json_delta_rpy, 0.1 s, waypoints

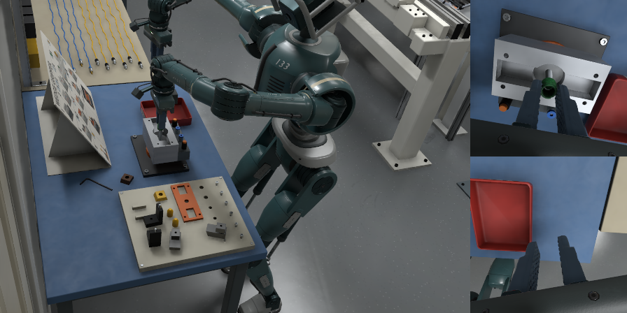R 392 -341 164, 1 0 -100, 29 -96 0, 24. L 450 -42 115, 0 0 -100, 0 -100 0, 19. Base. Camera 821 1250 1155, -34 -68 -65, -93 34 13

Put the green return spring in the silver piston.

{"right": {"position": {"x": 0.1, "y": -0.3, "z": 0.2}}, "left": {"position": {"x": 0.0, "y": 0.0, "z": -13.4}, "rotation": {"roll": -0.2, "pitch": -0.1, "yaw": 0.5}, "grip": 0.00}, "base": {"forward": -0.1, "left": -0.1, "turn_left": 0.0}}
